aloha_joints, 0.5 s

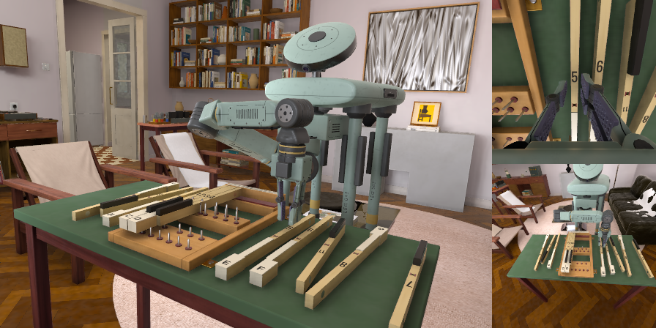R joints 35 113 -72 118 -61 94 -100, 557 197 954, -1 0 -100, -13 99 0, 24. Torso joints 591. Base. Camera 1246 670 1229, -73 -66 -18, -67 74 4
[0.603, 1.968, -1.258, 2.057, -1.068, 1.645, -1.738, 0.20, 0.591, 0.000, 0.000, 0.000]

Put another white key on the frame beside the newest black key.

[0.596, 1.929, -1.266, 2.075, -1.104, 1.645, -1.722, 0.20, 0.591, 0.000, 0.000, 0.000]
